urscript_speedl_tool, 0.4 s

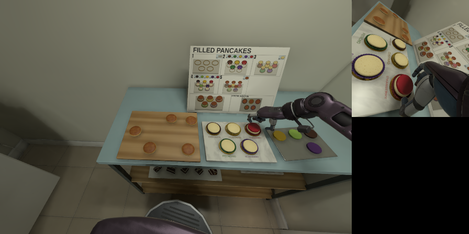R 351 459 325, -1 100 0, -81 -1 59, 35, tips 12 7 93, 13 72 94, 5 36 62, -9 34 54, -18 34 49. Base. Camera 507, 0 78 63, 100 0 0

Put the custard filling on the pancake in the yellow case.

speedl(in_tool([-0.072, -0.168, -0.005, 0.00, 0.00, 0.13]), a=5)
rq_move(144)
set_thumb([0.000, 0.000, 0.000])
set_index([0.000, 0.000, 0.000])
set_middle([0.000, 0.000, 0.000])
set_ring([0.000, -0.003, 0.005])
set_little([0.000, 0.000, 0.000])
set_base([0.000, 0.000, 0.000])
